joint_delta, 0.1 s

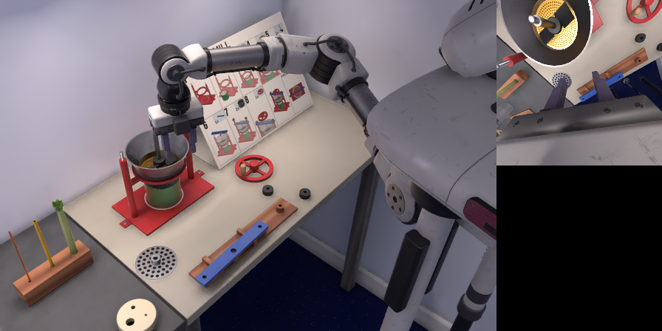R joints 15 108 -83 92 -73 97 -90, 679 291 1050, 1 0 -100, -19 -98 0, 48. Torso joints 628. Base. Camera -165 674 1802, 62 -42 -66, -56 -83 0

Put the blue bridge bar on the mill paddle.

R524500496575511472642500 B500500500
